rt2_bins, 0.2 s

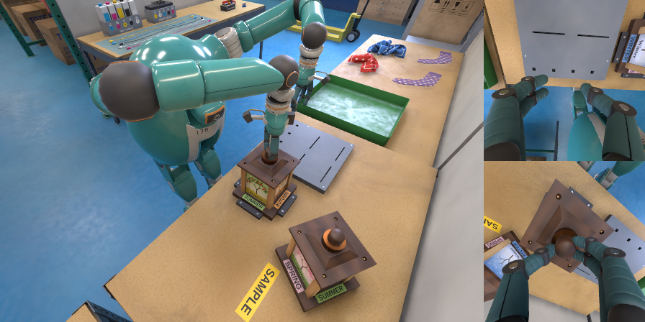R 434 -39 186, 0 0 -100, -60 80 0, 21, tips 0 -20 145, 12 19 146, -12 18 146. L 373 242 176, 0 -1 -100, 1 -100 1, 49, tips 0 34 145, 12 -33 146, -12 -33 147. Base. Camera 658 -465 647, -42 54 -73, 79 62 1

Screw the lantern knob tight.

0 128 128 128 128 128 128 242 128 115 135 128 140 134 128 138 133 128 128 128 128 128 128 154 128 128 128 128 128 128 128 128 128 128 128 128
